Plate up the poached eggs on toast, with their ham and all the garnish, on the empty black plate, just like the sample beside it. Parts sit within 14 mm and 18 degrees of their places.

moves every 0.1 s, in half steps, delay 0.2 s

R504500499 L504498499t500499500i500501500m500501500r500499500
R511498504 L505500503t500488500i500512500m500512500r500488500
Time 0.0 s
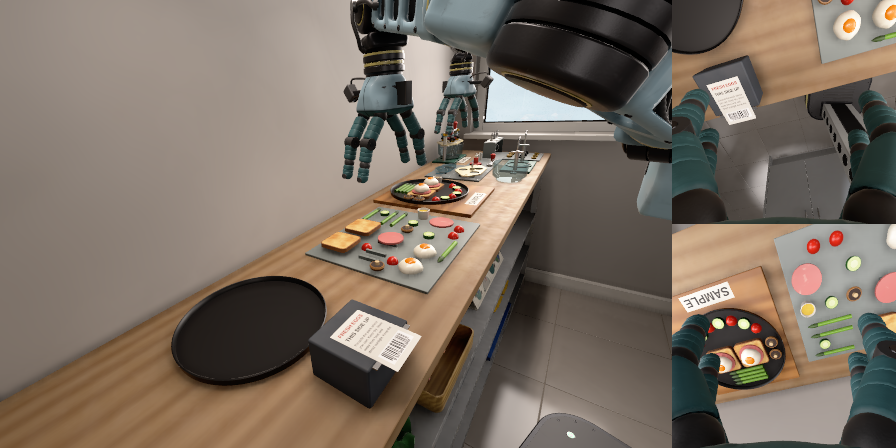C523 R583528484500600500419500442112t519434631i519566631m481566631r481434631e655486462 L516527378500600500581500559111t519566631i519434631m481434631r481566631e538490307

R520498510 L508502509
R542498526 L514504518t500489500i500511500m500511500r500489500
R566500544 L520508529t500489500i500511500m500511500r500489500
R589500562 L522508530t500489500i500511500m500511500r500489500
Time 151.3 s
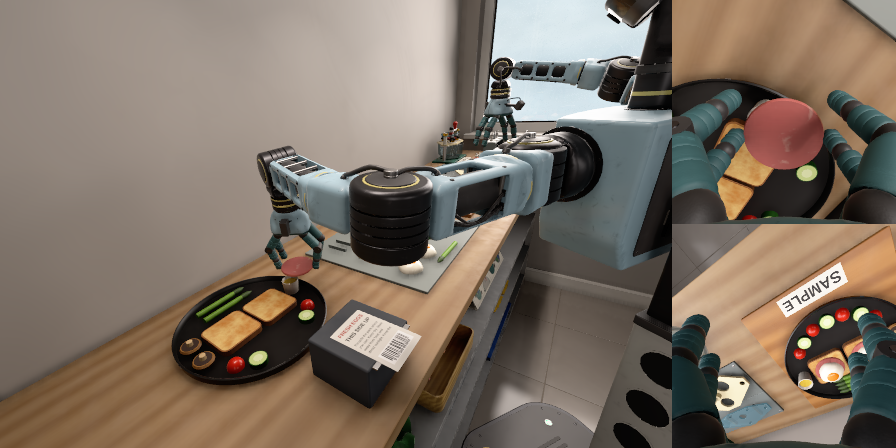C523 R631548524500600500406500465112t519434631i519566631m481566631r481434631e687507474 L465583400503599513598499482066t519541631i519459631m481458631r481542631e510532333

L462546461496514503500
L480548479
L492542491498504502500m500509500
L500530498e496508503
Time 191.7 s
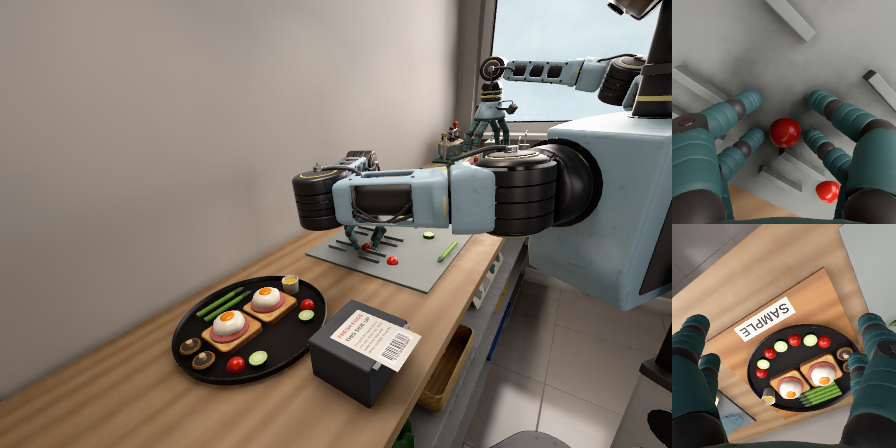C523 R613548501500600500406500465112t519434631i519566631m481566631r481434631e669506450 L510597448500600500600500504035t519526631i519474631m481474631r481526631e489538373

Lt500494500i500506500m500506500r500494500
Lt500488500i500513500m500512500r500488500
Lt500488500m500512500r500488500
Lt500498499i500505499m500504499r500496499
Lt500497498i500506497m500506497r500494497
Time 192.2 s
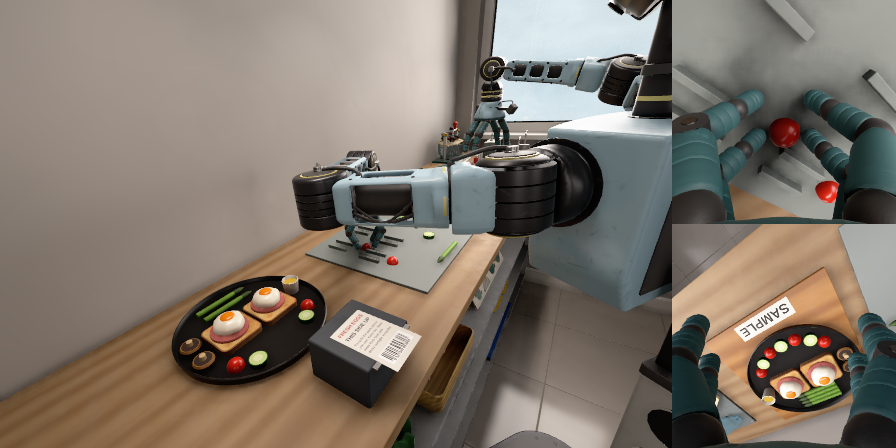C523 R613548501500600500406500465112t519434631i519566631m481566631r481434631e669506450 L510597447500600500600500504021t519518631i519481631m481481631r481519631e489538373

Lm500506497
Lt500496499i500506498m500508498r500492498
hold
hold
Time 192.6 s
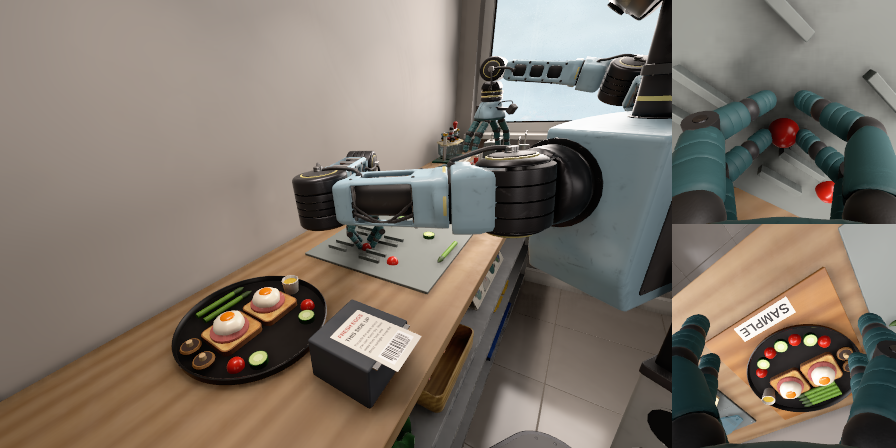C523 R613548501500600500406500465112t519434631i519566631m481566631r481434631e669506450 L510597448500600500600500504009t519514629i519488629m481483630r481517630e489538373

Li500501500
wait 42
L500498498
L500486498
L499472496
L495450483500502500500
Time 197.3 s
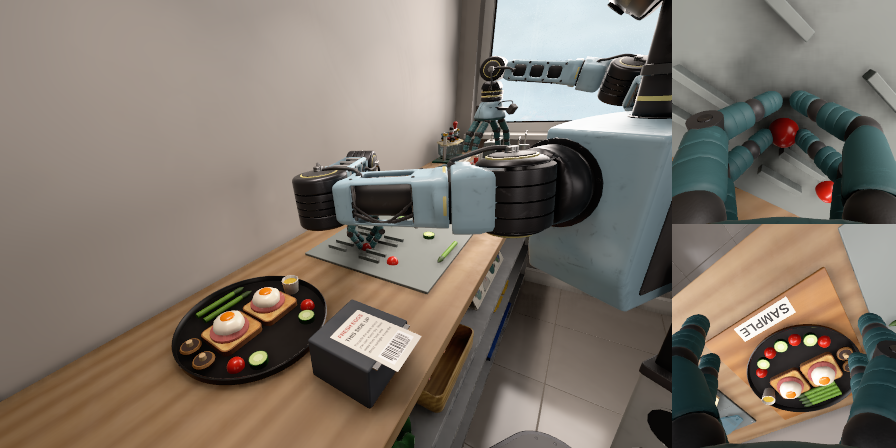C523 R613548501500600500406500465112t519434631i519566631m481566631r481434631e669506450 L510597447500600500600500504005t519512629i519491629m481483631r481517631e489538373

L485436464500504500500
L469442433500508500500
L455462405500512500500
L443482385498516500500
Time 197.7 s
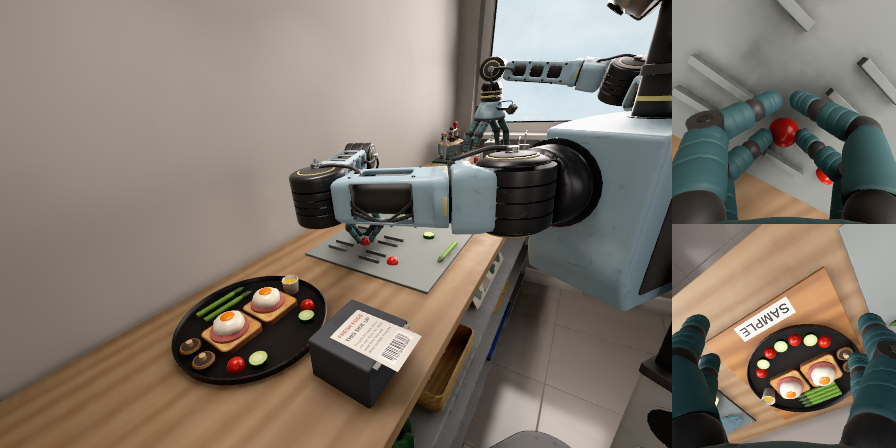C523 R613548501500600500406500465112t519434631i519566631m481566631r481434631e669506450 L508588444500600501600500503005t519512629i519491629m481483631r481517631e486535368

L439492375498516500500
L438498371498518500500
L438500371498516500500
L438500371498518498500
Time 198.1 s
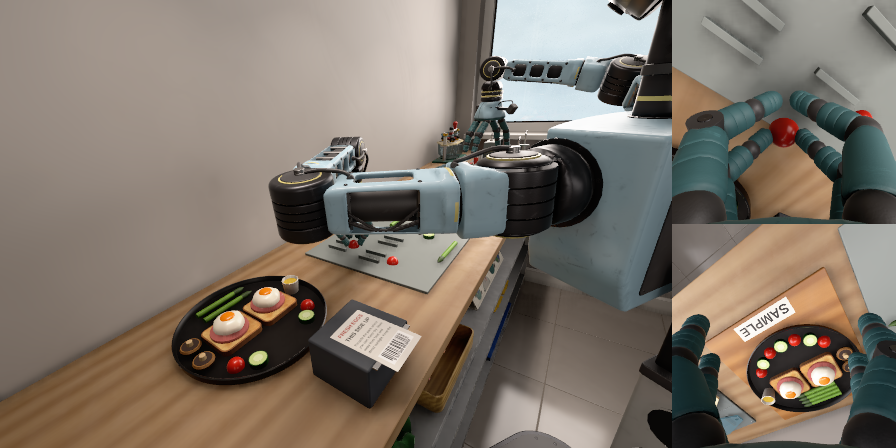C523 R613548501500600500406500465112t519434631i519566631m481566631r481434631e669506450 L498585426500600501600500494004t519512629i519491629m481483631r481517631e482534347

L438500371498516498500
L438498369498518498500
L440498369498516500500
L440498369498518500500e550496388
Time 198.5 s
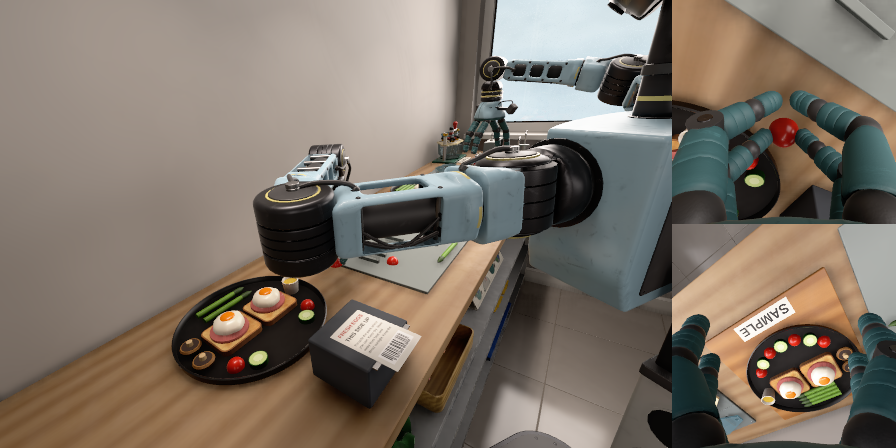C523 R613548501500600500406500465112t519434631i519566631m481566631r481434631e669506450 L487585404500600501599500484004t519512629i519491629m481483631r481517631e486532324

L440500371498516500500
L438500371498518500500
L439502373498516500500
L442510379498516500500
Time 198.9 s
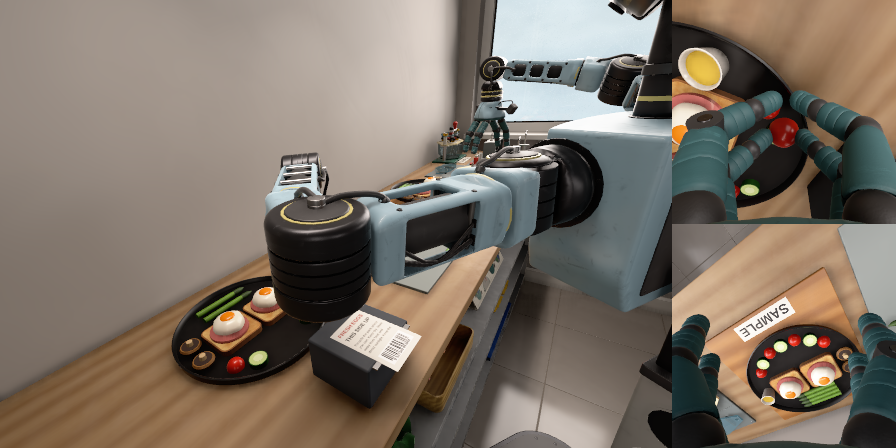C523 R613548501500600500406500465112t519434631i519566631m481566631r481434631e669506450 L477585383500600501597500475004t519512629i519491629m481483631r481517631e495531306

L450522391498514500500e549502448
L462540418498510500500
L475554446498508502500
L488556470
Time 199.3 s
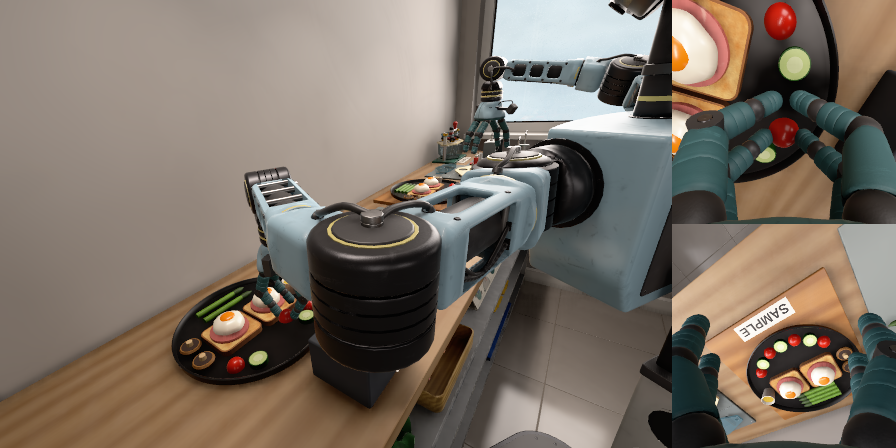C523 R613547501500600500406500465112t519434631i519566631m481566631r481434631e669506450 L467588363500600500594500466004t519512629i519491629m481483631r481517631e504531295

L497546486
L501528496500500500500
hold
hold
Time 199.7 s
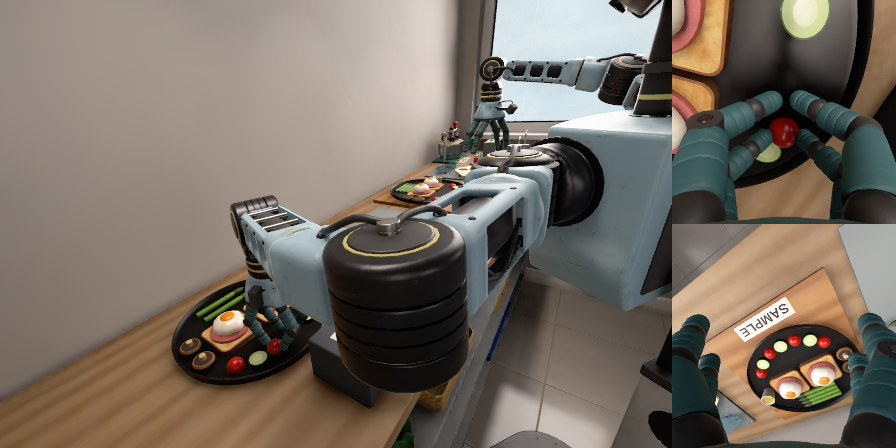C523 R613548501500600500406500465112t519434631i519566631m481566631r481434631e669506450 L464597358500600500593500463004t519512629i519491629m481483631r481517631e505531294

hold
hold
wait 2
L504496499
hold
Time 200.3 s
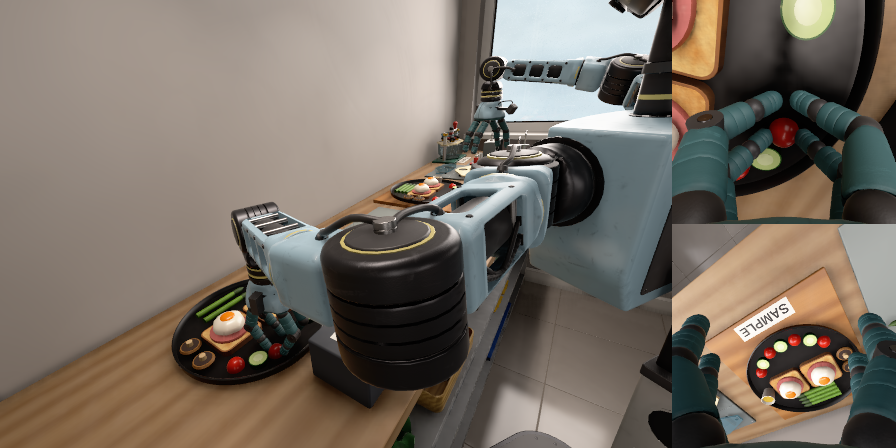C523 R613548501500600500406500465112t519434631i519566631m481566631r481434631e669506450 L464598358500600500593500464004t519512629i519491629m481483631r481517631e505531294

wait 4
Lt500502501i500497501m500505499r500495499
Lt500507502i500491502m500499500r500501500
Lt500511501i500486502m500494500r500506500
Lt500510501i500488502m500493500r500507500
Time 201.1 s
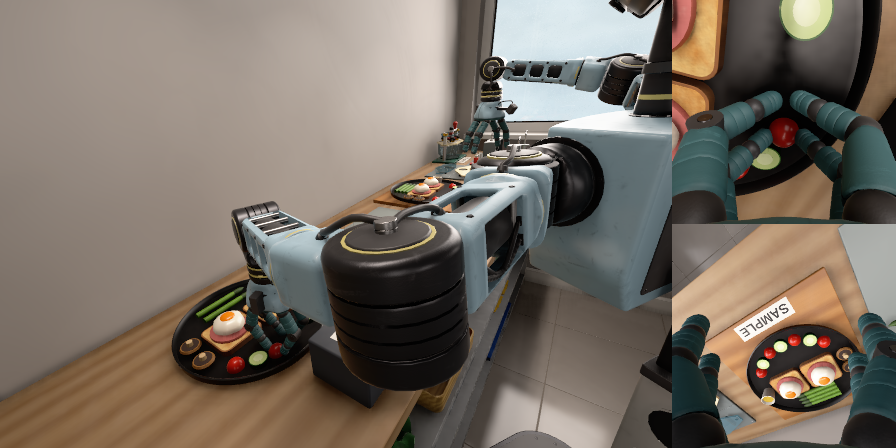C523 R613548501500600500406500465112t519434631i519566631m481566631r481434631e669506450 L464597358500600500593500464007t519513630i519490629m481483631r481517631e505531294

Li500492501m500494500r500506500
Lm500497500
Lr500501500
hold
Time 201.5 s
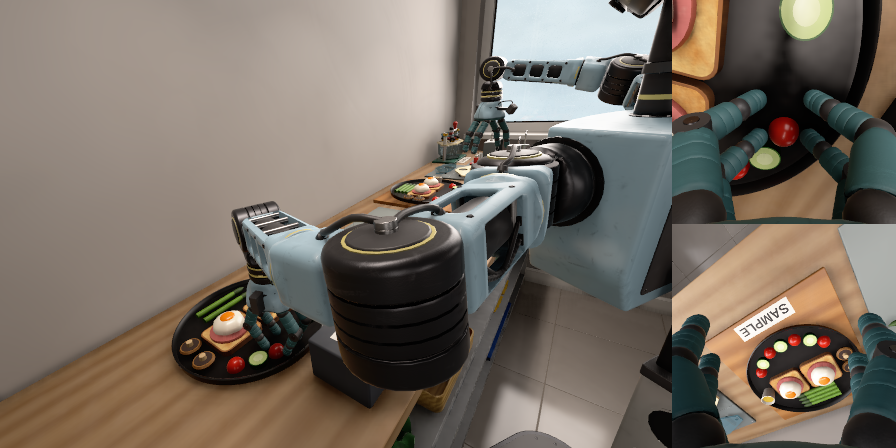C523 R613548501500600500406500465112t519434631i519566631m481566631r481434631e669506450 L464597358500600500593500464030t519524631i519477631m481476631r481524631e505531294

L502490500
L504476501
L512456508
L522440518500502500500
L543442541500506500500e488506511
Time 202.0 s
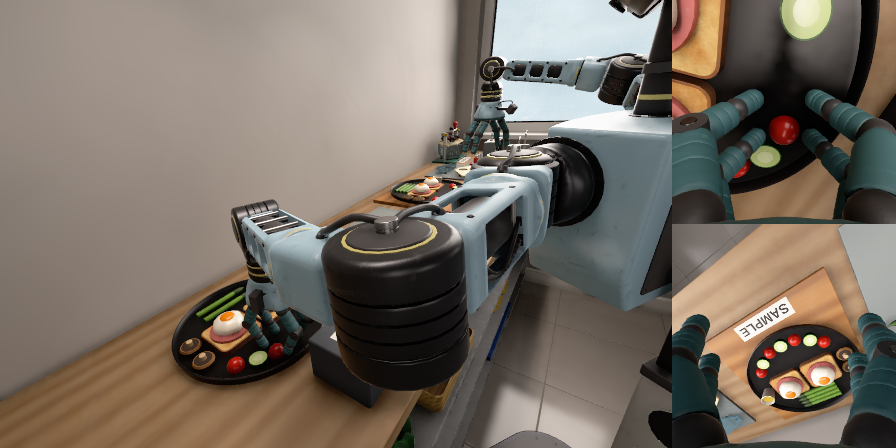C523 R613548501500600500406500465112t519434631i519566631m481566631r481434631e669506450 L464595359500600500593500464031t519524631i519476631m481476631r481524631e505530294

L564456565500510500500
L580476584500512500500
L589490593500512500500
L594496596500512500500
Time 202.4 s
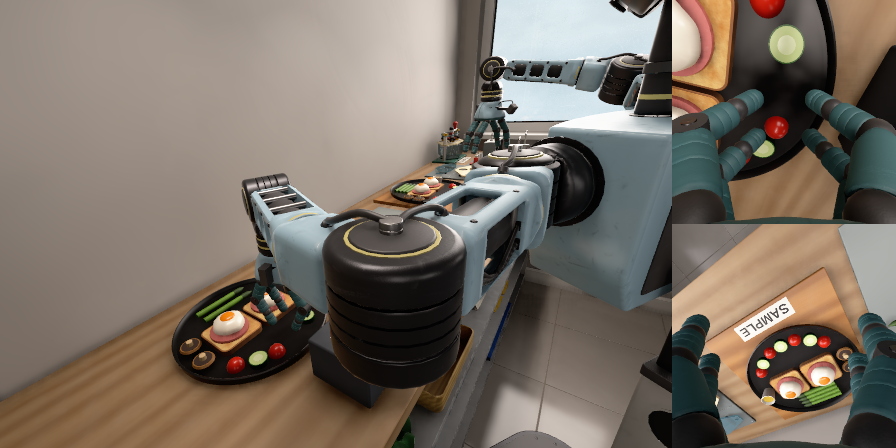C523 R613547501500600500406500465112t519434631i519566631m481566631r481434631e669506450 L472587366500600500592500460031t519524631i519476631m481476631r481524631e502531297

L596498595500514500500e444508570
L596500597502514500500
L596500597502514500500
L596500597502512498500
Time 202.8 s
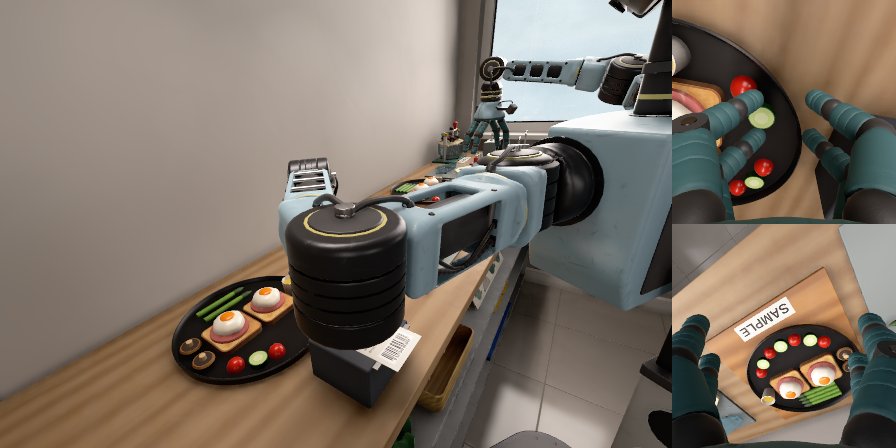C523 R613548501500600500406500465112t519434631i519566631m481566631r481434631e669506450 L487586382499600499589500453031t519524631i519476631m481476631r481524631e493531308

L596500597502512498500
L596500595502512498500
L593502592502514500500
L586504587502512500500
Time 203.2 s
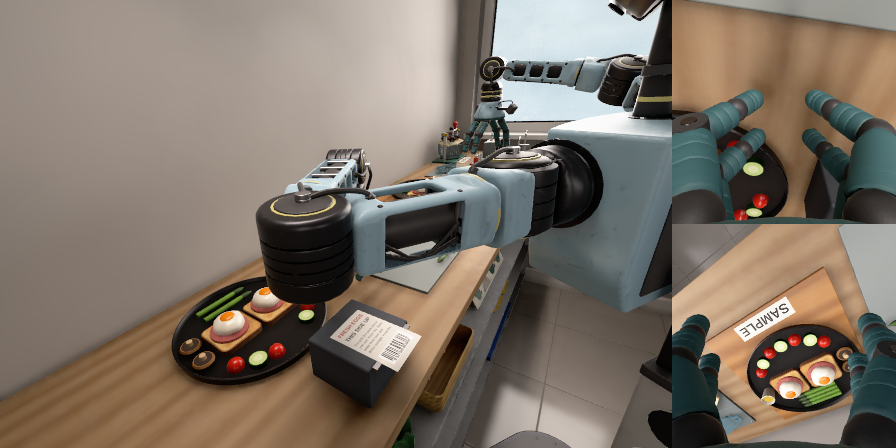C523 R613548501500600500406500465112t519434631i519566631m481566631r481434631e669506450 L503586399499600499585500447031t519524631i519476631m481476631r481524631e485533327

L579504580502512500500e489504620
L564504565
L548504546502506500500
L527502525
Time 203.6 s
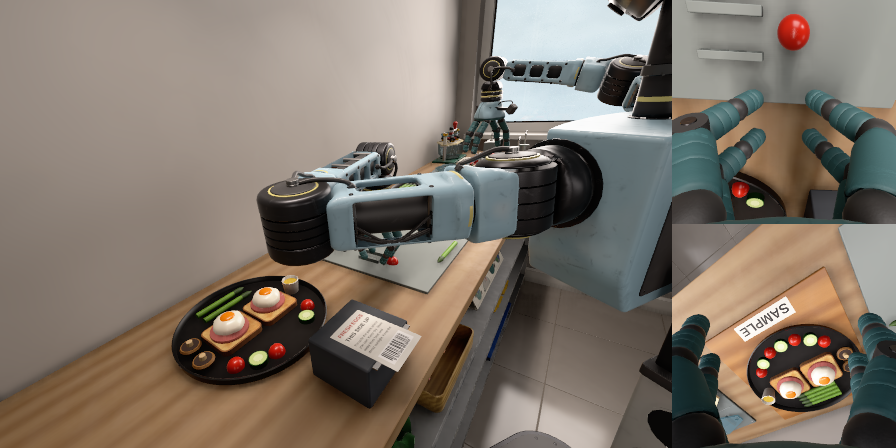C523 R613548501500600500406500465112t519434631i519566631m481566631r481434631e669506450 L517586413499600500581500441031t519524631i519476631m481476631r481524631e482534348

hold
L504500501
hold
hold
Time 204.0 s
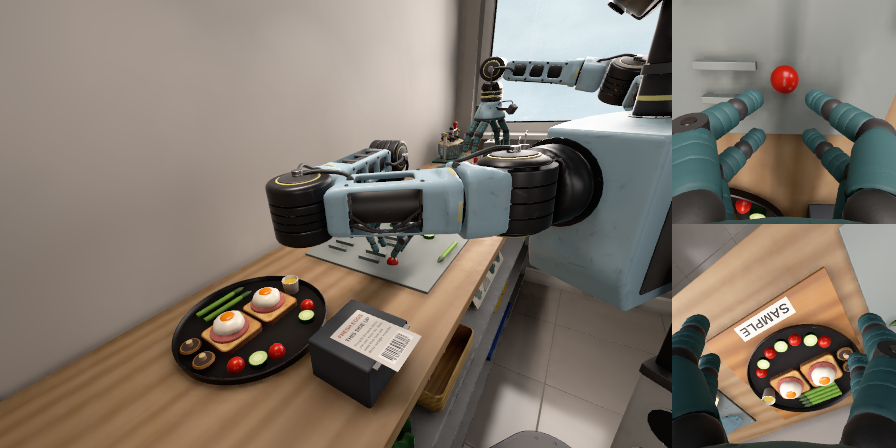C523 R613548501500600500406500465112t519434631i519566631m481566631r481434631e669506450 L522587418499600500580501440031t519524631i519476631m481476631r481524631e483534352

hold
hold
hold
L500500498
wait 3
L502508498500496498500t500502500i500498500m500498500r500502500
L503518495500492498500
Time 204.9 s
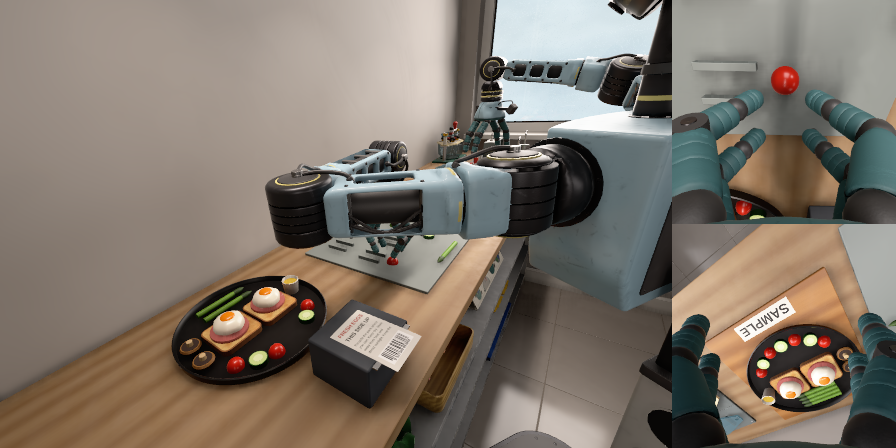C523 R613548501500600500406500465112t519434631i519566631m481566631r481434631e669506450 L522587418499600500580501440031t519524631i519476631m481476631r481524631e483534352

L503534495500488498500i500498500
L505542495500486500500
L504542497
L504532497
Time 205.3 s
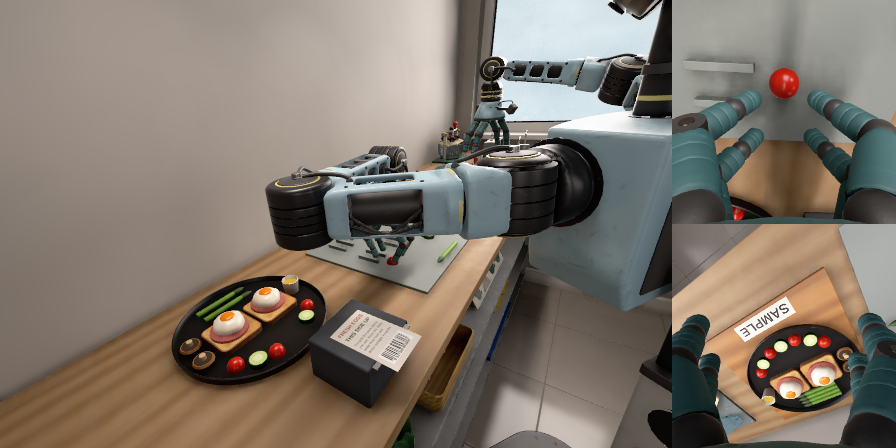C523 R613548501500600500406500465112t519434631i519566631m481566631r481434631e669506450 L522592418500600500583499445035t519526631i519474631m481474631r481526631e483536352

L502520498
hold
hold
hold
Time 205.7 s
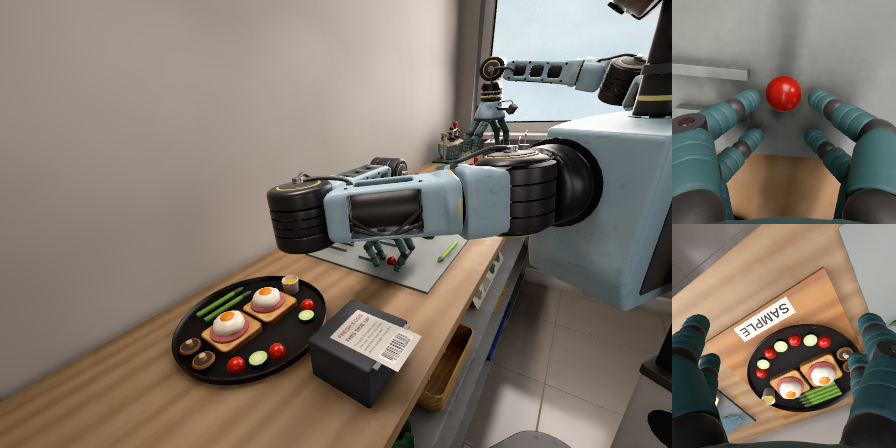C523 R613548501500600500406500465112t519434631i519566631m481566631r481434631e669506450 L522597417500600500584500446035t519526631i519474631m481474631r481526631e483537352

Lt500494500i500506500m500506500r500494500
Lt500488500i500512500m500512500r500488500
Lt500488500i500512500m500512500r500488500
Lt500496499i500506499m500506499r500494499
Lt500498498i500505498m500504498r500496498
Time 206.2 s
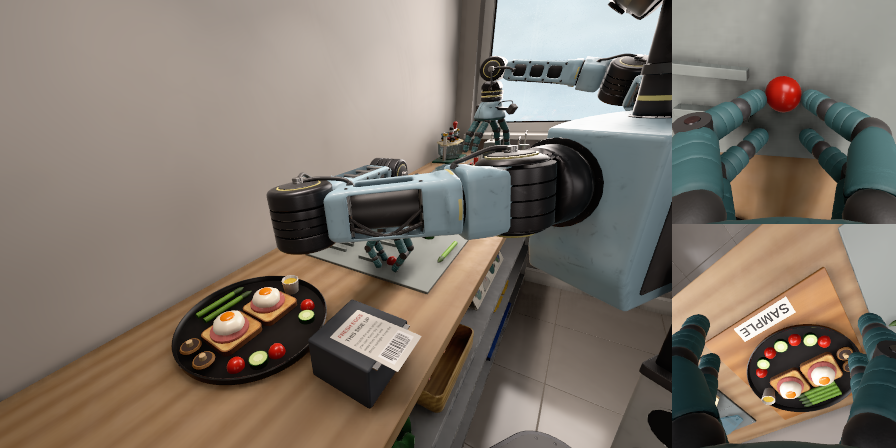C523 R613548501500600500406500465112t519434631i519566631m481566631r481434631e669506450 L522596417500600500584500446019t519517632i519482632m481483631r481517631e483537352

Lt500495498i500509497m500505498r500494498
Li500508498r500495499
hold
hold
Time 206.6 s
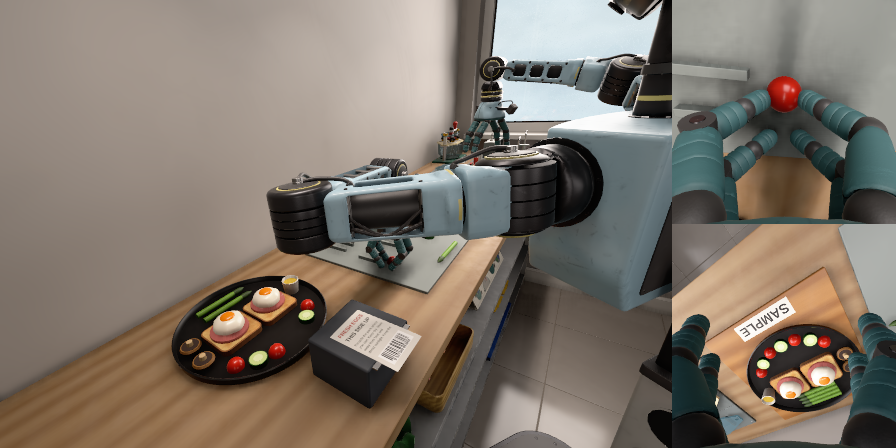C523 R613548501500600500406500465112t519434631i519566631m481566631r481434631e669506450 L522597417500600500584500446017t519517631i519483631m481488629r481511630e483537352

hold
L502488500
L499472496
L492450489
L479438476500502500500
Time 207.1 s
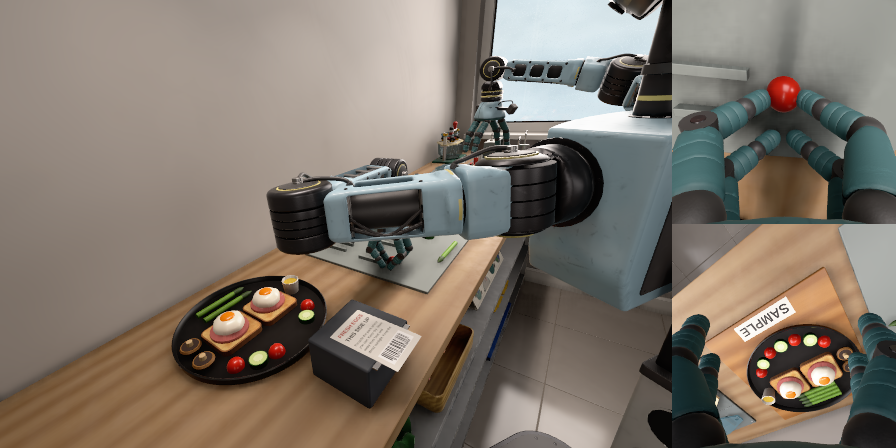C523 R613548501500600500406500465112t519434631i519566631m481566631r481434631e669506450 L522596417500600500584500446017t519516631i519483631m481489629r481510629e483537352

L456444452500506500500
L435462429500510500500
L418480412498512500500
L412492403498512500500
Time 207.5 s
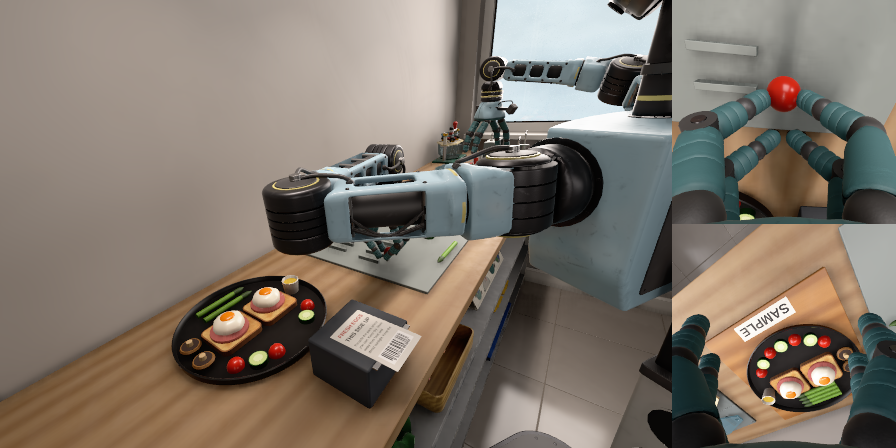C523 R613548501500600500406500465112t519434631i519566631m481566631r481434631e669506450 L517587413500600500583500445017t519516631i519483631m481489629r481510629e483534341

L408498402498512500500
L407500400498514500500e542492380
L407500400498514500500e550496390
L407500400498514502500e554500400
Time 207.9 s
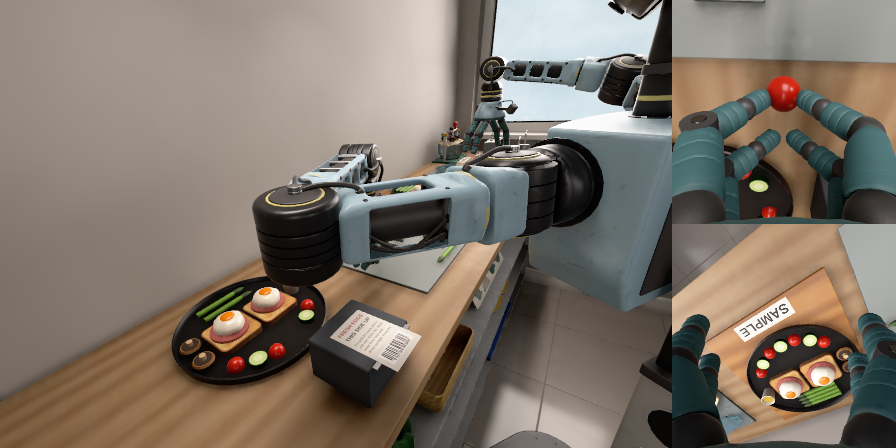C523 R613548501500600500406500465112t519434631i519566631m481566631r481434631e669506450 L502585397501600500579500439017t519516631i519483631m481489629r481510629e488532319

L407500400498512502500
L407500400498512502500
L408500402498514500500
L410502405498514502500
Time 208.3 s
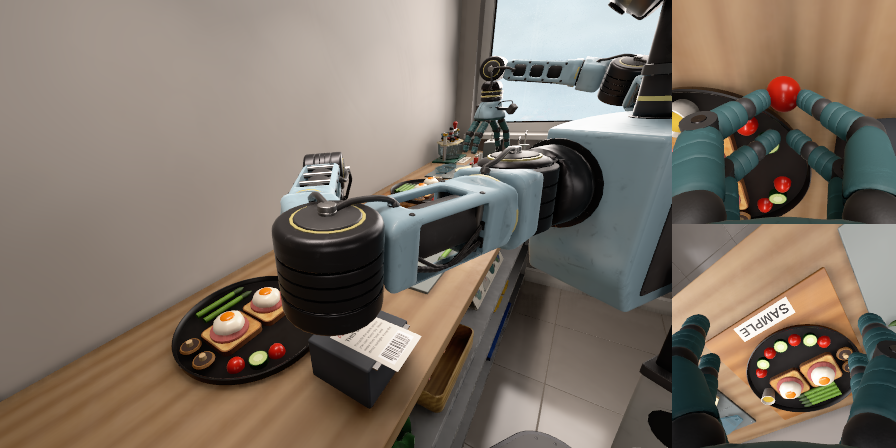C523 R613548501500600500406500465112t519434631i519566631m481566631r481434631e669506450 L486585381501600500574500433017t519516631i519483631m481489629r481510629e497531303

L427514420498510502500e531500470
L448530441498506502500e521504480
L471546467
L487554484
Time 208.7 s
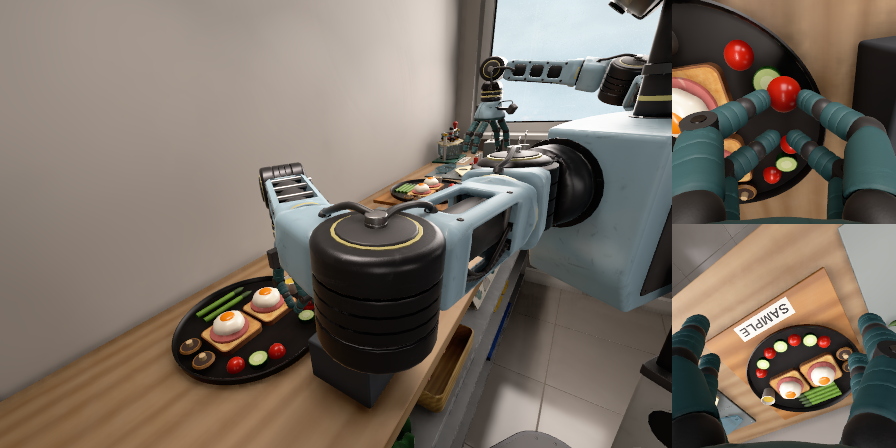C523 R613548501500600500406500465112t519434631i519566631m481566631r481434631e669506450 L471586366501600500569500428017t519516631i519483631m481489629r481510629e504531296

L497550494
L502540498
L504524497
hold
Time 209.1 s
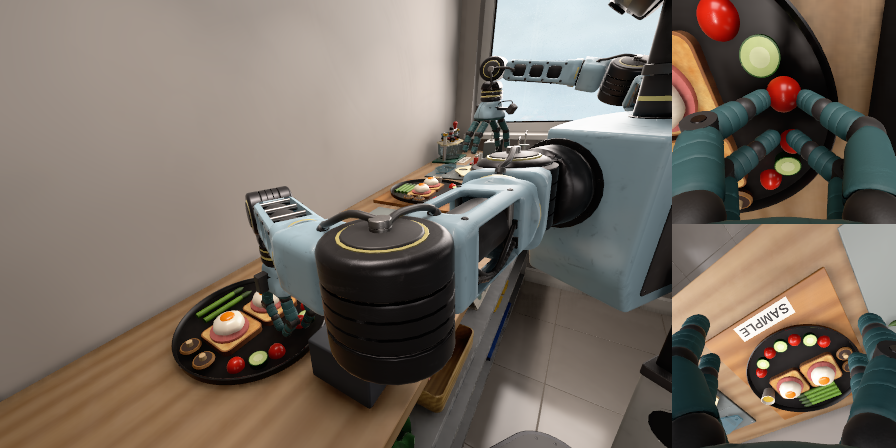C523 R613548501500600500406500465112t519434631i519566631m481566631r481434631e669506450 L469595363500600500568499427017t519516631i519483631m481489629r481510629e504531296

hold
L502498500500502500500
hold
hold
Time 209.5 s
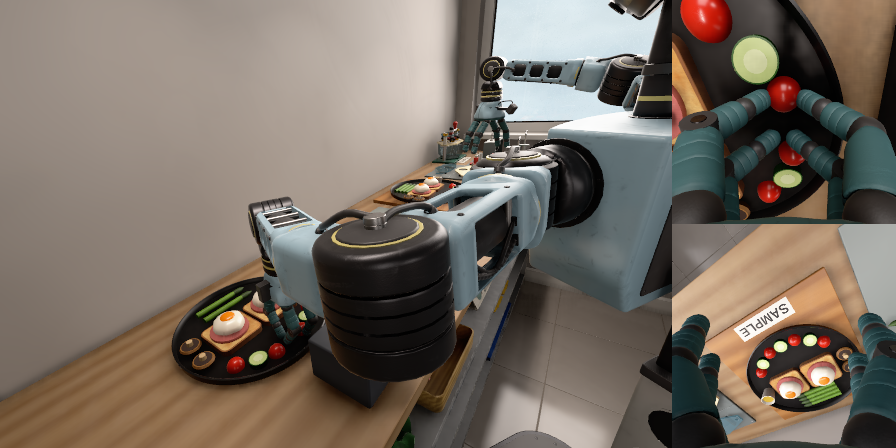C523 R613548501500600500406500465112t519434631i519566631m481566631r481434631e669506450 L469597363500600500568500427017t519516631i519483631m481489629r481510629e504530296

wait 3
L504498499
hold
hold
L502498500
hold
hold
Lt500498500i500504499
Lt500501500i500501500
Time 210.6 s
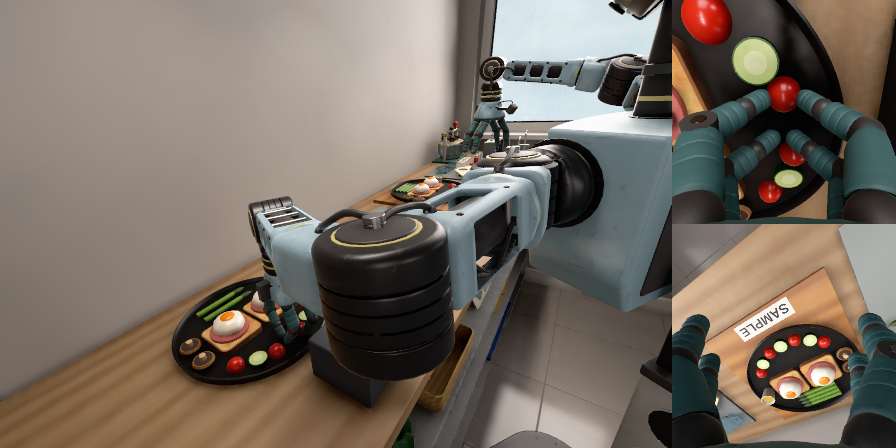C523 R613548501500600500406500465112t519434631i519566631m481566631r481434631e669506450 L469597363500600499568499427017t519516631i519483631m481489629r481510629e503530296

Lt500502500i500498500m500498500r500502500
Lt500504500i500496500m500495500r500505500
Lt500507500i500492500m500490501r500511501
Lt500505499i500494499m500490501r500511501
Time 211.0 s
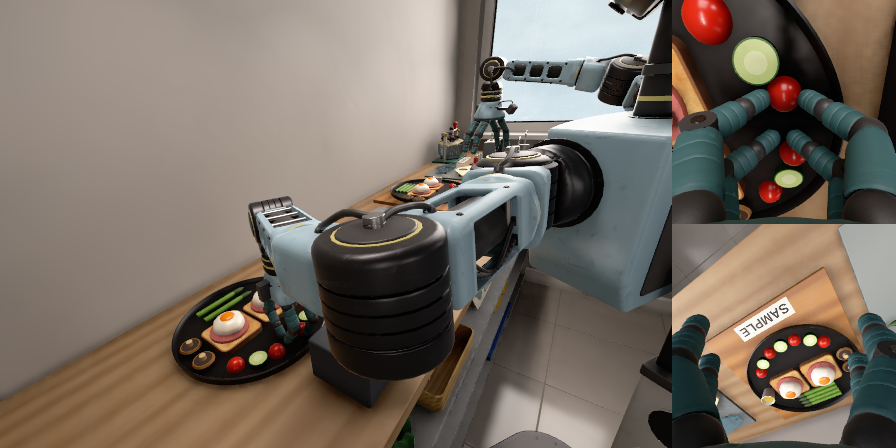C523 R613548501500600500406500465112t519434631i519566631m481566631r481434631e669506450 L469597363500600499568499427022t519519631i519481632m481488629r481511630e503530296

Lt500503499i500497499m500492501r500509501
Lt500501500m500495501
L502492500m500497501
L504478499r500502500
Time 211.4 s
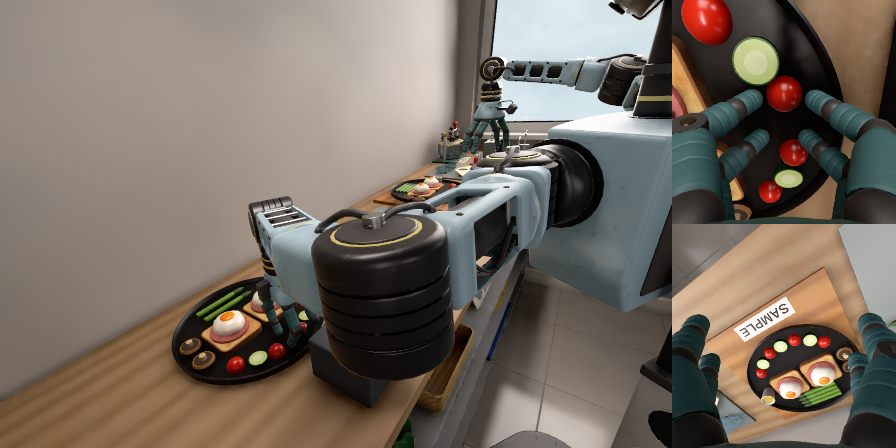C523 R613548501500600500406500465112t519434631i519566631m481566631r481434631e669506450 L469597363500600499568499427032t519524631i519476631m481478630r481522631e503530296

L509460506500496500500
L522440518500492500500m500499500e495506505
L540438539500484500500
L566454565500474500500
